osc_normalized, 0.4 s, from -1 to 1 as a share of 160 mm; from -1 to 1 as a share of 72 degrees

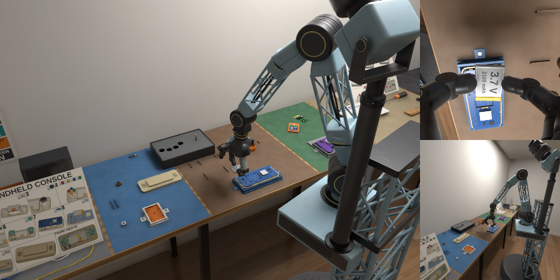R 507 119 106, 12 1 -99, 94 -32 11, 32, tips 0 -29 158, 30 100 174, 0 26 160, -30 99 174. Base. Camera -438 1036 1115, 65 -53 -55, -65 -76 -3

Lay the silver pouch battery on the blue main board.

[-0.143, -0.381, -0.263, -0.025, 0.052, 0.079, 0.78, 0.000, 0.000, 0.000, 0.000, 0.000, 0.000, 0.000, 0.000, 0.000, 0.000, 0.000, 0.000, 0.000, 0.000, 0.000]
